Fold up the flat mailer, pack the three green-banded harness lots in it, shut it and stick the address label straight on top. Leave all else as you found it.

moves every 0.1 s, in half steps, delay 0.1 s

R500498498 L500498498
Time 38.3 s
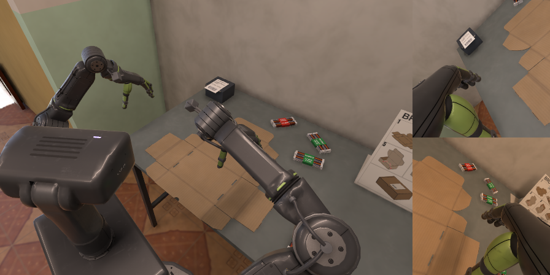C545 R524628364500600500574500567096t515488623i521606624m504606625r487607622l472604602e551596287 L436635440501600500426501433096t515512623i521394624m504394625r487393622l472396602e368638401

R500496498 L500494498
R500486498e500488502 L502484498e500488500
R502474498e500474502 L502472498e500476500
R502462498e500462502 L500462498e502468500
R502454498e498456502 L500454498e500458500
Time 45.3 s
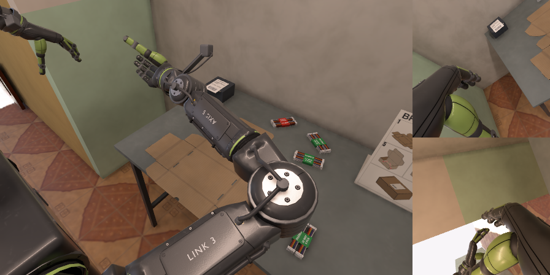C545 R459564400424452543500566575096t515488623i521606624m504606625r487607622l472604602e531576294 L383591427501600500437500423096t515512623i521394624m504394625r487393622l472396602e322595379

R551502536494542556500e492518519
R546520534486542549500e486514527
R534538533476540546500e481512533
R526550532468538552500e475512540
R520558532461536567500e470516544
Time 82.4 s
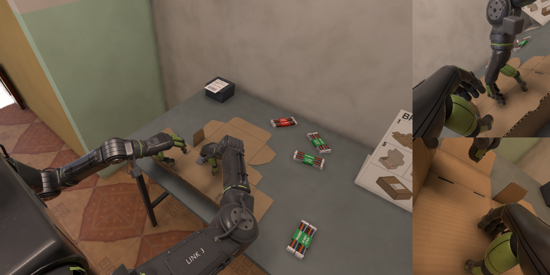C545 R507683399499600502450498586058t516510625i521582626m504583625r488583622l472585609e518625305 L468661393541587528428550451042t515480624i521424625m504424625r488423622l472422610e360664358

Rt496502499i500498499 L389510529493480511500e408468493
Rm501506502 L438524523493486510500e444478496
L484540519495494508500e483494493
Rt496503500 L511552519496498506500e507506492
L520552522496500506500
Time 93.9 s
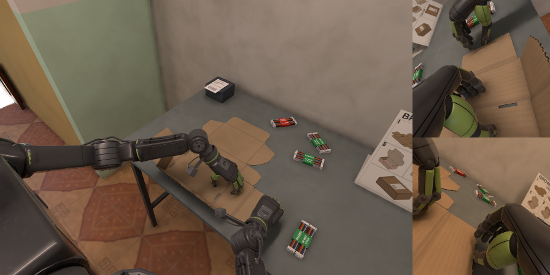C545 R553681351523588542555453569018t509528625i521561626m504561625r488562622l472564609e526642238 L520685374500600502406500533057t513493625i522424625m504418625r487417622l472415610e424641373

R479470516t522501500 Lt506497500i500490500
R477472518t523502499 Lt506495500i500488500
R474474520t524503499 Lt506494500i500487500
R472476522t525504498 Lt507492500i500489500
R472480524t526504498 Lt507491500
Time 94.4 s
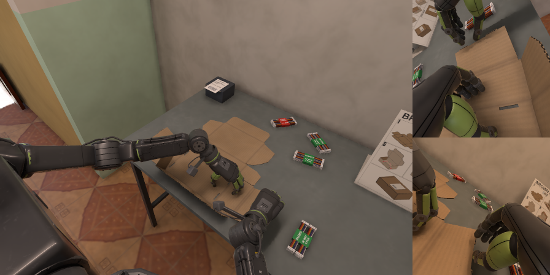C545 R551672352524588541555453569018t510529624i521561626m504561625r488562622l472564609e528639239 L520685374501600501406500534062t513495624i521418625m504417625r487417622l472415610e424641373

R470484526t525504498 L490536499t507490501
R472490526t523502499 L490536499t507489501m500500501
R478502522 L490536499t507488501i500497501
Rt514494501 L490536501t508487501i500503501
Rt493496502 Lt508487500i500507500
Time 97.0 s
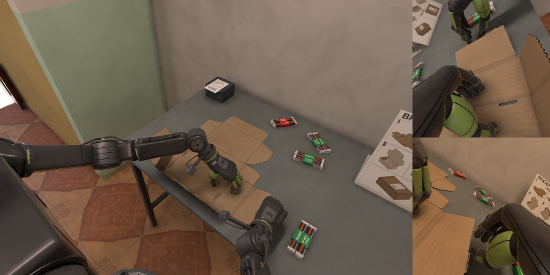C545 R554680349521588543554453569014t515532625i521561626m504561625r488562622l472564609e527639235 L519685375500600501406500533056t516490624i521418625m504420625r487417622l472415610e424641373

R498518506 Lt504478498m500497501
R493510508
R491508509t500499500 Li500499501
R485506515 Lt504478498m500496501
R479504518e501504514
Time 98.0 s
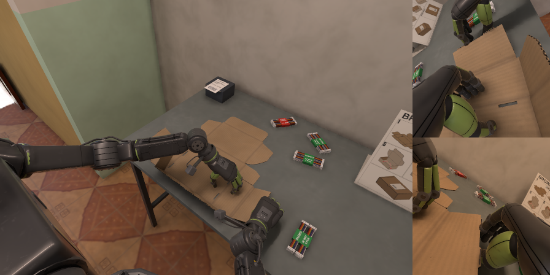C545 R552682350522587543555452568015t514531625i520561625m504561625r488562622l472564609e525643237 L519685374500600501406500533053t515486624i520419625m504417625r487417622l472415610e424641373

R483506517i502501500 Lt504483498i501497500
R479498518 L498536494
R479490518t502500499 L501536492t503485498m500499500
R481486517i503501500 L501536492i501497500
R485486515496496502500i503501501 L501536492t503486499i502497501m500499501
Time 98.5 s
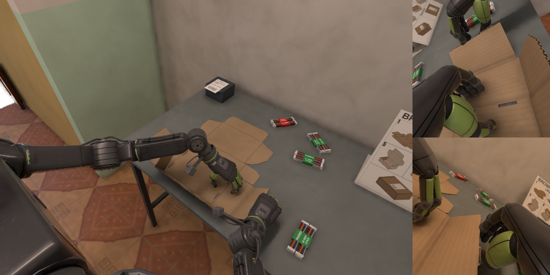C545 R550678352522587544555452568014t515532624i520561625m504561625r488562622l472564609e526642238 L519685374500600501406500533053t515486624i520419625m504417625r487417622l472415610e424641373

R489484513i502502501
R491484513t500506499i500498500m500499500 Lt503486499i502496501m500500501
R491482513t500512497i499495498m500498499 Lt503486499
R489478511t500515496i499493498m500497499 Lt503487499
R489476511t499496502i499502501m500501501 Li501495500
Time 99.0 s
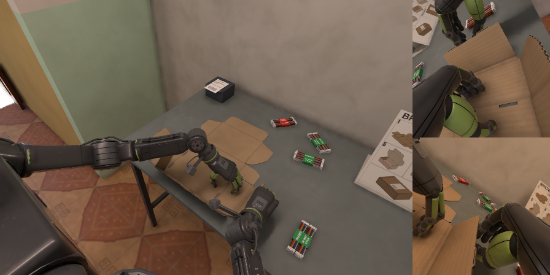C545 R547672355521588543554453570001t516542621i521557624m504559624r488562622l472564609e528640240 L519685375501600501406500533053t516487624i521419626m504418626r487417622l472415610e424641373

R487480511i500505502 Lt502487499i501494500
R487482513t499490503i500506502 L494536496m499499500
R491486511i500504501 Lt502488500
R495492508 L494536498
Ri501502500 L494536498i500496500
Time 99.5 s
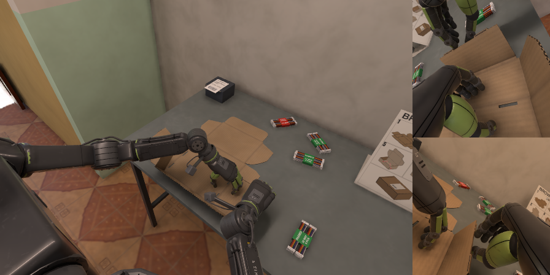C545 R544668356521588543554453570014t515533625i520562626m504561626r488562622l472564609e528640242 L519685374500600501406500533054t515487624i522417626m504418625r487417622l472415610e424641373

Ri501502500 Lt502489500
Lm500499500
Lt502490499
Ri500501500
R515496491 L494524498t502491500i500498500
R536486471i501500500 L492502497498498500500
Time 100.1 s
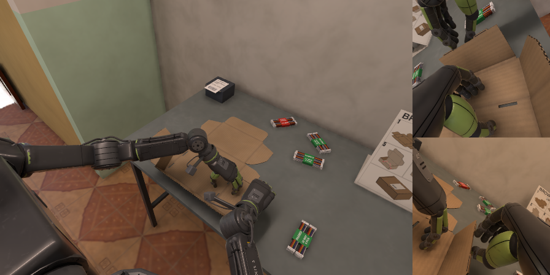C545 R545668356521588543554453570015t514532625i521563626m504561626r488562622l472564609e529640242 L519685374500600501406500533055t515486624i522416625m504417625r487417622l472415610e424641373

R545482467i500499500 L494484498498496498500t502493500i499499500
R531486484i500498500 L496470498i499501500
R522492530e508498531 L492468505500498498500t499506500i500503500m501501500
R519502588e505518589 L485480515t498509500
R518510630e496528630 L475494532t498509500m500501500
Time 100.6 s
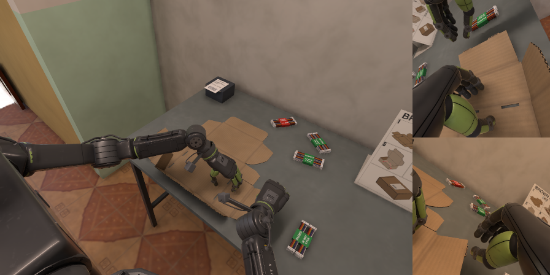C545 R555666360520588543554453570014t515532625i521561626m504561626r488562622l472564609e531637246 L517680375500600501405500531052t516484624i521417625m504417625r487417622l472415610e421641375

R519514648e486522647 L462500553t499505500i500501500
R513518621 L451502568
R503524568 L442500578
R496536526 L442498576
R496550506 L446498570
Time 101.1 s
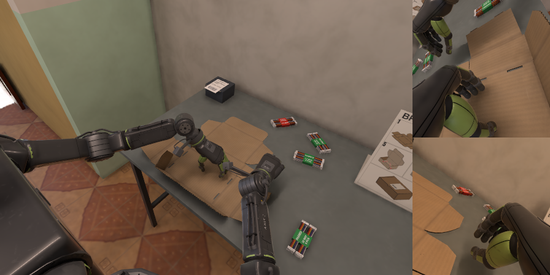C545 R558673386520588543554454570014t515532625i521561626m504561626r488562622l472564609e527641271 L505681394501600500405501531056t515488624i521418625m504417625r487417622l472415610e411641382

R496548500 L458502555
R498524498 L473502538
L486506519
R498498498 L494510506
L498516500
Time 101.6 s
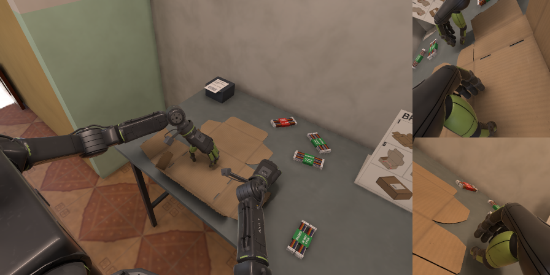C545 R557679386520588543554453570014t515532625i521561626m504561626r488562622l472564609e525644272 L498683402501600500405501531056t515488624i521418625m504417625r487417622l472415610e407640384

L498522498
L498526498
L498530498
L496538500
hold
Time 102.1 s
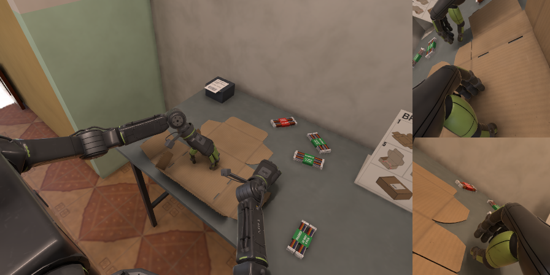C545 R557679385521588543554453570014t515532625i521561626m504561626r488562622l472564609e524644272 L499685402501600501405501531058t515492624i521419625m504418625r487417622l472415610e409641383

Lt500496500
Lt500495500
hold
R500506502 Lt499493501i499498500
R500516502
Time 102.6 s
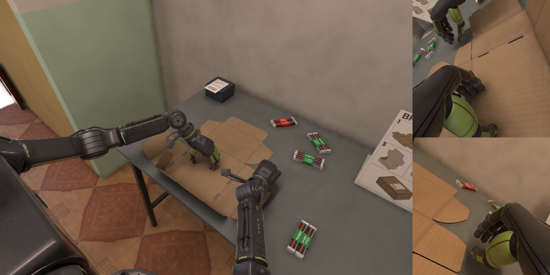C545 R557679385521588543554453570014t515532625i521561626m504561626r488562622l472564609e524644272 L499685402501600501405501531059t516492624i521419625m504418625r487417622l472415610e409641383

R498522504 Lt499492501i499498500
R496518506 Lt499492501m500499501
R493512508 Lt499491501i499498501
R491508509 Li499498501
R489506511t501497501 Lt499491500
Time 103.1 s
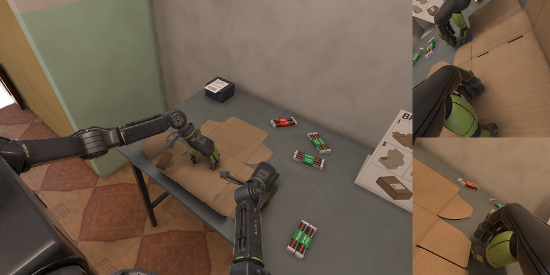C545 R556682386521588543554453570011t514535624i521561626m504561626r488562622l472564609e522646273 L499685402500600501405500531058t515491625i521418626m504418625r487417622l472415610e409640384

R487504513t501496501 Lt499490499i500498500
R487504515t502495501
Rt504495501
Rt507495502 Lt499489500i500498500
Rt509495502 Lt499488500
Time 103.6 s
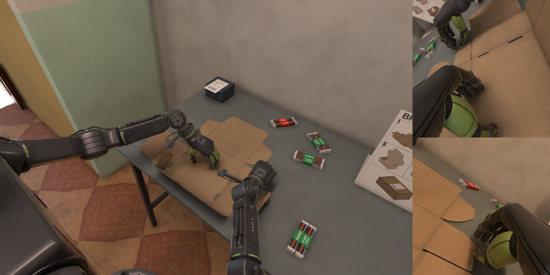C545 R555682387521588543554453570012t510534624i521561626m504561626r488562622l472564609e522647275 L499685402501600501405500531058t515491624i521418625m504417625r487417622l472415610e409641384

R491506507t510494502
R489502509t511494502 L494538500t498487500i500498500
R487494511t512494502
R485484513t513494501 L494538498
R483474513t514494501 L496538498t498486499i500497500
R481470515t516496501e508488503 Lt498485499
R479472514t517498501e508488505 Lt498484499
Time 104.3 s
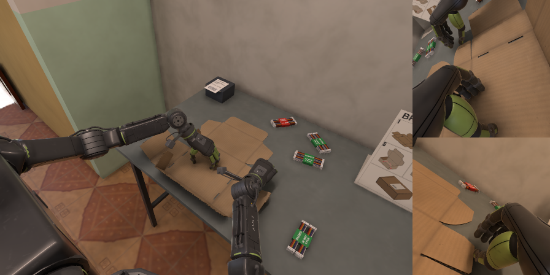C545 R555679388522588542554453570016t509530624i521561626m504561626r488562622l472564609e522646275 L499685402500600501405500531058t515492625i521419625m504418625r487417622l472415610e409641384

R479474516t518498501 Lm500498500
R477478518t519499500 Lt498483498
R472480522t519499500
R472482524t520499500 Lt498482499
R474488522t521499500 Lt499483499m501498501
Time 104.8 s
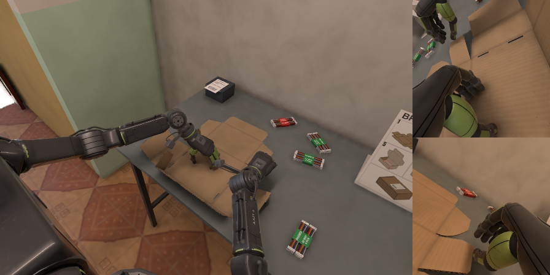C545 R552671389522588542554453570015t511531624i521561626m504561626r488562622l472564609e524642276 L499685402500600501405500531058t515490624i521418625m504417625r487417622l472415610e409641383

L496538500498500500500t499483499i501497501
Rt519498501 L496538500
L494538500m500500501
Rt512493502
Rt492499501
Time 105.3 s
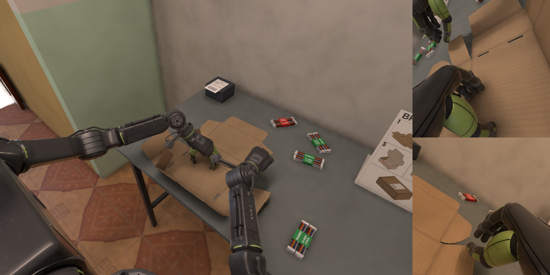C545 R549669391520588543554453570014t529532624i521561626m504561626r488562622l472564609e524643277 L499685403501600501405500530057t515488624i521416626m505416626r487417622l472415610e408641383

Rt485501500 Li500499500
Lm499502500
Rt492501500 Li500500499m499503500
Rt496501500
Li500501500
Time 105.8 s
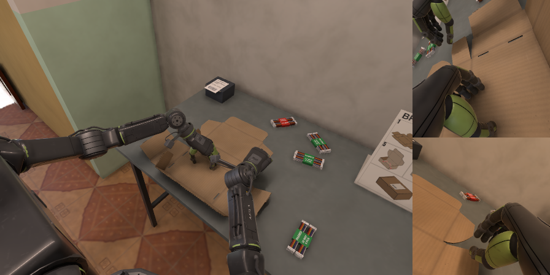C545 R549670392521588543554453570015t516532625i521561626m504561626r488562622l472564609e524643277 L499685403501600501405500531057t515488624i521416625m504416625r487417622l472415610e409641384

R504504502 Lm499503500
R506504502 Lm499504501
Li500502500
hold
Lm500503500
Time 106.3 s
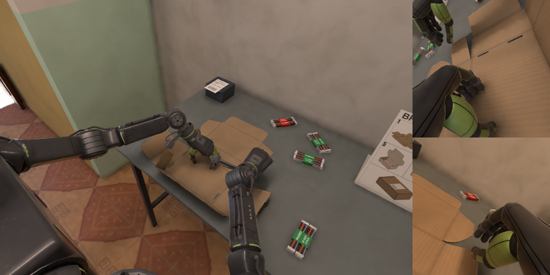C545 R549670392521588543554453570014t515532625i521561626m504561626r488562622l472564609e524643277 L499685403500600501405500531057t515489624i521417625m504417625r487417622l472415610e409641384

R504502500t500499500i500501500m500502500r500501500l500501500
R519502489
R536508477500498502500t500497500i500503500m500503500r500503500l500502500
R540522477507486511500i500502500
R533536483512474521500t500496500i500503500m500503500r500503500l501503500 Li500502500
R523542490514470525500r500502500
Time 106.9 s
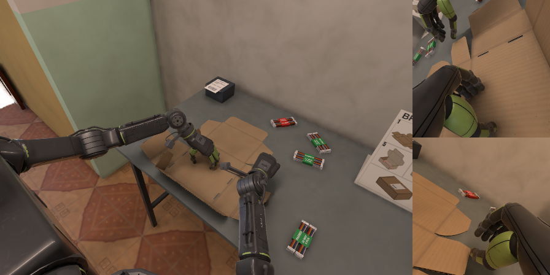C545 R555673387513587547552453572020t515530625i521564626m504564626r488565622l472566610e526641273 L499685403500600501405500531057t515489624i521417625m504417625r487417622l472415610e409641384

R516542497514474523500i500502500r500502500l500502500
R512532503511486513500t500497500i500503500m500503500r500503500l500503500
R505520508506496504500t500498500 Li499502501m501503501
R485512517t501497500i500503500m500503500r500503500l500503500
R478502524
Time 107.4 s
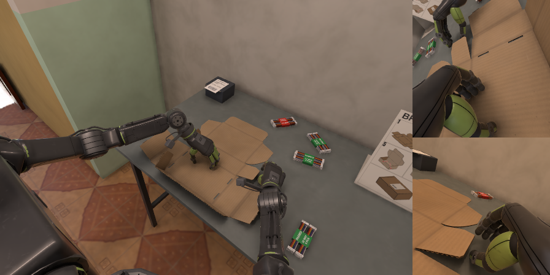C545 R557681388495583556546452575027t514526625i521568626m504568626r488569622l473570610e532633272 L499685402501600501405500531056t515489624i521418626m504418625r487417622l472415610e409641384

R474496524r500501500
R478490520 Li499501500m500502500
R483480517 Lm500501500
R485472515t500498500i500501500m500501500r500501500l500501500 Lt499486499
R482468519492502495500e499494510
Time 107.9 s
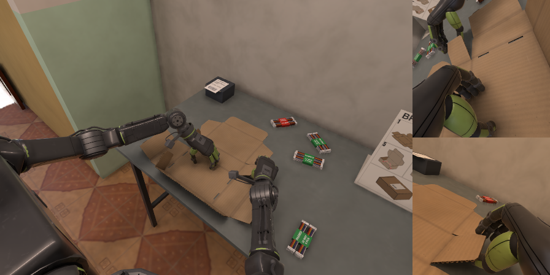C545 R551677393495583556546453575031t515524625i521569626m504570626r488570622l472572610e529636275 L499685402501600501405501531054t514487624i521418626m504419626r487417622l472415610e409641383

R478466524485506491500t500497500i500502500m500502500r500502500l500502500e496494522 Lt500487499i499500499
R476468530477506484500t501497499
R471476534471504480500t501497499i500503500m500502500r500502500l500503500 Li500500499m500500499
R467482536471500480500r500502500 Lt500488499
R465486535471496482500t501498500m500502500r500502500l500502500 Li501500500
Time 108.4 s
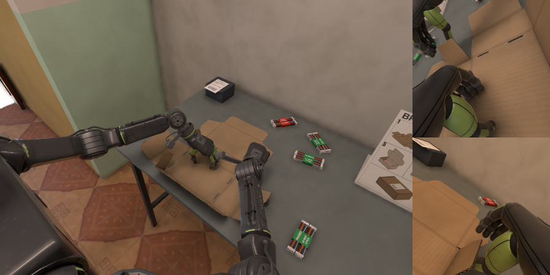C545 R544670400509592538543463582039t515519624i521573626m504572626r488573622l472575610e527633285 L499685403500600501405500531053t515486624i520418625m504418625r487417622l472415610e409640384

R465494535479492488500 Lt500489500
R465500533488490495500t501499500i500501500m500502500r500502500l500502500 Lt500490500i500500501m500500501
R466508529496490498500
R468514528500490500500t501499500i500502499m500502499r500502500 Lt499491500m500499501
R470520526500490500500i500502500 Lt499491500i500500501
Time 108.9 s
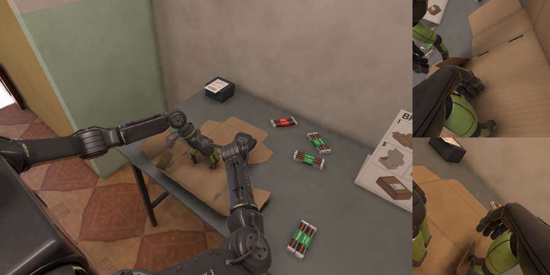C545 R535671407511595529534469589042t514517624i521574625m504575626r488576622l472577610e523630296 L499685403500600501405500531053t515486624i521418625m504419625r487417622l472415610e409640384

R474526524500490500500t502499501m500502500r500501500l500501500 Lt499492500
R476534520500490500500
R481538517500490502500 Lt499493500m500498500
R489528511
R498512506502498500500
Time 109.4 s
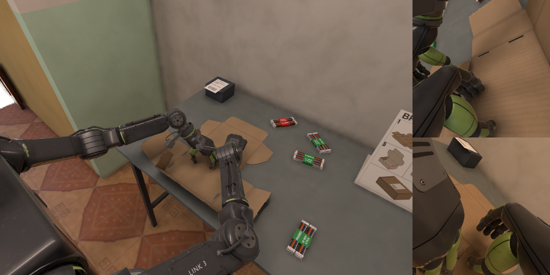C545 R529678412509595529526470592045t516516625i521576626m504576626r488576622l472578610e518631301 L499685403501600501405500531054t515487624i521418626m504417625r487417622l472415610e409641384

Rt501501500 Lt499494500
R502504500500500500500 Li501499500m500501500
Lt499494500
Lt499495500
R502502502t501501500 Li500498500
Lt499496500
Rt500502500
R502486502500504500500
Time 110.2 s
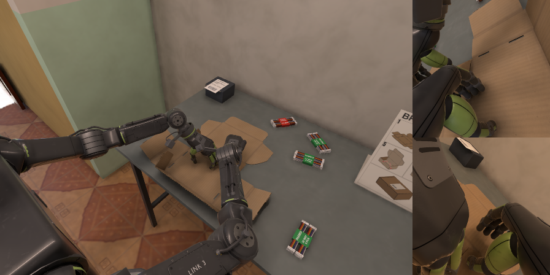C545 R529678412509595529526469592045t516516625i521576626m504577626r488576622l472578610e518632300 L499685403501600501405500531054t515487624i521419625m504418625r487417622l472415610e409641384

R502464502500508500500t500503500i500499500m500498500r500499500l500499500e510486499 Lt499496500
R506442500500510500500e516478497 Lt499496500i501497500
R511434493500512500500i500499500e519476493 Lt499497500
R511428483494512502500r500499500
R506428468483510507500 Li500497500
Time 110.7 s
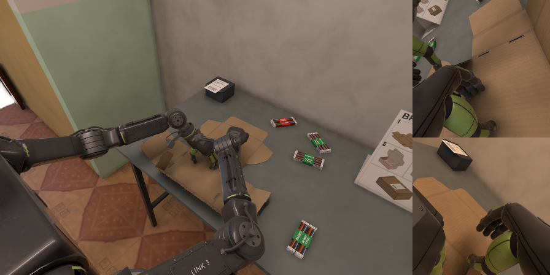C545 R530664410511596527534471589041t515519625i521575626m504575625r488575622l472577610e522626299 L499685403501600501405500531054t515487624i521419625m504418625r487417622l472415610e409640383

R494436443471506512500t500499500 Lt498497501i500496500
R478450418463504515500m500501500r500501500
R470470401471504512500 Lt498498501
R468488393485504507500l500501500e539500433
R469502389496504502500e539510417
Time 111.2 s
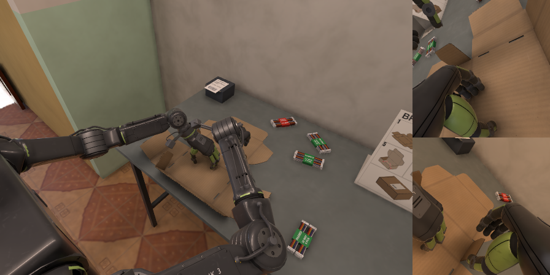C545 R524652388503600506541493591042t515519625i521575626m504575626r488576622l472577610e531620290 L499685403500600501405500531055t515488624i521417625m504418625r487417622l472415610e409640383

R469504387498504502500i500501500e533510414
R469502389498504502500e527508416 Lm500499500
R468502393500504500500t500499500e521506417 Lt498498500
R468508397504504496500e515510413
R471516405512504495500m500501500r500501500e507514408 Li500499500
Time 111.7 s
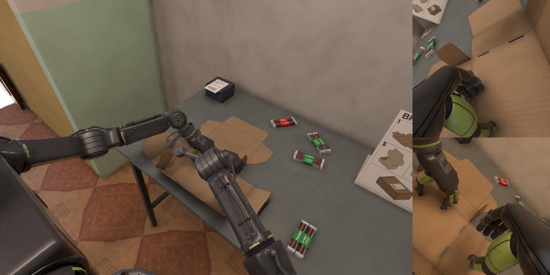C545 R515653358505600508544491589043t515518625i521576626m504576626r488576622l472578610e538623266 L499685403500600501405500531055t515488624i521417625m504418625r487417622l472415610e409640383

R476528422525504488500l500501500 Lt498499501m500499501
R481540438535502483500
R482544448542502479500
R483536461535500483500 Lm500498501
R489520481 Li500500501
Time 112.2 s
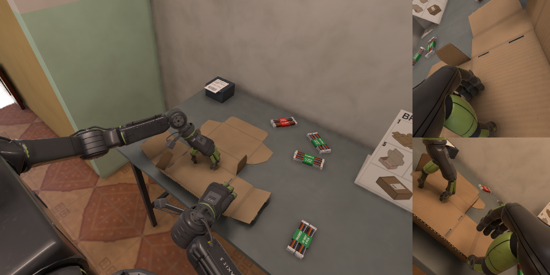C545 R511662342520591537542458580044t515518625i521576626m504576626r488577622l472579610e534631241 L499685402500600502405500530056t514488625i521416625m504419625r487417622l472415610e409640383

R496506500504500498500 Lt499499500
R500502506
Lt500499500i500501500m500497500
R504508504
R509520509498498500500
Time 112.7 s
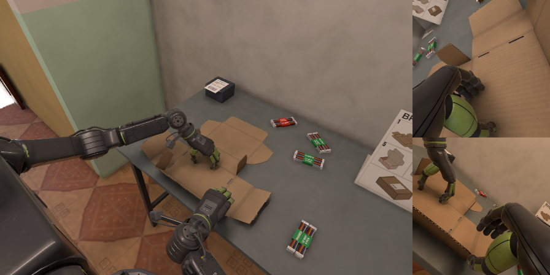C545 R511663342521590539542456579044t515518625i521576626m504576626r488577622l472579610e533632240 L499685402501600501405500531057t514489624i521417626m504417625r487417622l472415610e409641383

R513536515496498502500 Lm501498500
R516552523496500502500 Li501502500
R520548530494500504500
R523524536494496504500e506496523 Lt501499501m500500501
R527502542494494504500e514484529
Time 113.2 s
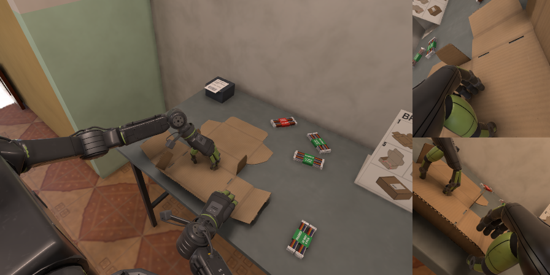C545 R515673348518592535542460582044t515518625i521576626m504576626r488577622l472579610e533634243 L500685402501600501405500531058t515489624i521417625m505416625r487417622l472415610e409641383

R530494549492492503500e515480533 Li500502500m499501501
R526490554492488503500 Lt501498500m499501500
R519486560490484503500
R503484558490480503500
R484482555490478505500
